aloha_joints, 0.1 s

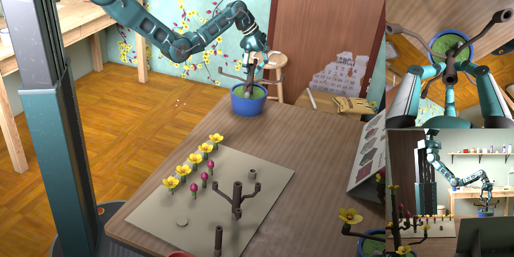R joints -28 39 77 -24 -83 -145, 588 214 174, 1 0 -100, -98 20 -1, 20, tips 0 -17 151, 16 9 151, -16 9 151. Torso joints 685. Base. Camera 248 -1156 824, 7 83 -55, 100 -8 0
[-0.480, 0.688, 1.340, -0.422, -1.451, -2.534, 0.13, 0.000, -0.017, 0.151, 0.016, 0.009, 0.151, -0.016, 0.009, 0.151, 0.685, 0.000, 0.000, 0.000]

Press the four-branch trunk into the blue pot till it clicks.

[-0.478, 0.684, 1.285, -0.423, -1.409, -2.516, 0.22, 0.000, 0.017, 0.125, -0.025, -0.015, 0.110, 0.025, -0.014, 0.111, 0.684, 0.000, 0.000, 0.000]
